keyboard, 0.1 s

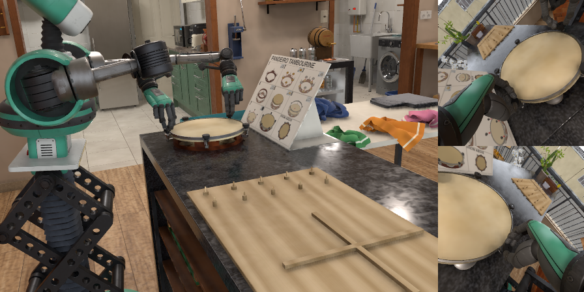R -204 371 1439, 2 100 -2, 66 -3 -75, 16, tips 16 31 124, 24 61 125, 7 63 126, -10 41 61, -22 40 55. L 18 369 1602, 1 100 -3, -11 3 99, 8, tips 16 -37 123, 23 -59 124, 6 -60 125, -10 -42 58, -22 -41 52. Base. Camera 444, -2 30 95, 100 6 0

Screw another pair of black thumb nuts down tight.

R> q4 z2 index 0 1 0 L> q5 z25 thumb -1 4 1 index 0 -2 0 middle 0 -3 1
